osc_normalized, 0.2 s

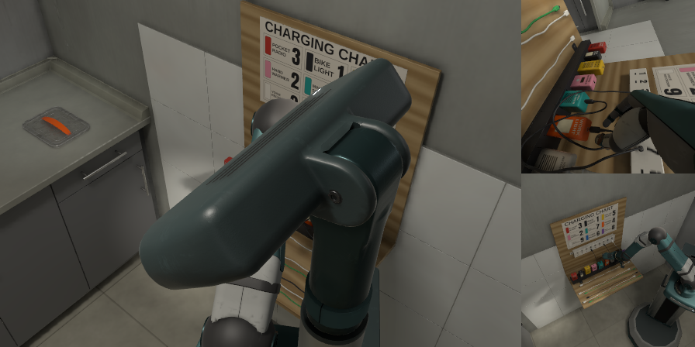R -13 -612 1000, -50 -41 -76, 53 -84 10, 7, tips 15 31 125, 16 63 126, 6 43 74. Base. Camera -40 405 1989, 12 -73 -67, -99 -16 0

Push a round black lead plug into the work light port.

[-0.004, 0.005, 0.016, 0.000, 0.000, 0.000, 0.86, 0.000, 0.000, 0.000, 0.000, 0.000, 0.000, 0.000, 0.000, 0.000, 0.000, 0.000, 0.000]
